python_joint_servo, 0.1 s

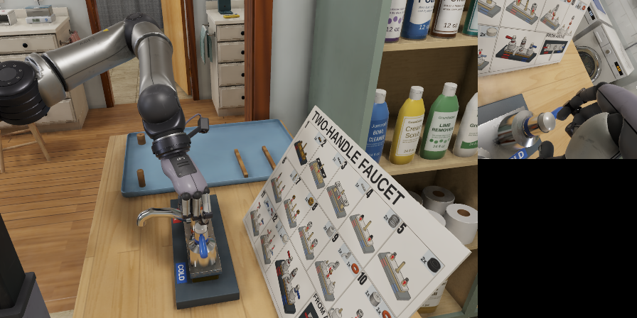R joints 117 54 -108 124 95 -43 -31, -183 -471 1016, -2 5 -100, -93 -37 0, 18, tips 14 18 91, 14 61 93, 5 37 62, -8 34 55. Torso joints 805. Base. Camera -715 -449 1438, 85 -16 -50, -19 -98 -1
arm.servo_j([2.045, 0.942, -1.888, 2.172, 1.658, -0.751, -0.535])
arm.gripper.move(0.018)
arm.move_thumb(0.014, 0.018, 0.091)
arm.move_index(0.014, 0.061, 0.093)
arm.move_middle(0.005, 0.037, 0.062)
arm.move_ring(-0.008, 0.034, 0.055)
torso.move(0.805)
base.move(0.000, 0.000, 0.000)

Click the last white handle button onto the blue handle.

arm.servo_j([2.043, 0.942, -1.895, 2.171, 1.650, -0.758, -0.531])
arm.gripper.move(0.019)
arm.move_thumb(0.013, 0.015, 0.091)
arm.move_index(0.013, 0.063, 0.092)
base.move(0.000, 0.000, -0.001)
